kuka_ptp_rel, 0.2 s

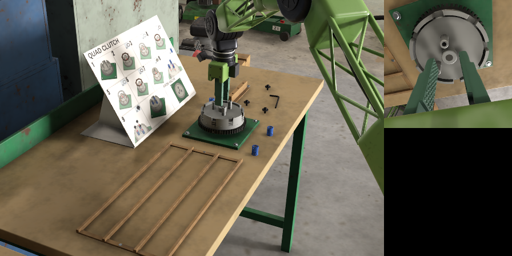R joints 16 52 68 0 60 -43, 1015 -273 94, 0 0 -100, 46 -89 0, 34. Torso joints 578. Base. Camera -67 646 765, 71 -53 -47, -60 -80 1

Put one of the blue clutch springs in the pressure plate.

PTP_REL {A1 0.28, A2 -2.78, A3 3.89, A4 0.00, A5 -1.11, A6 -0.28}
GRIP(30.9)
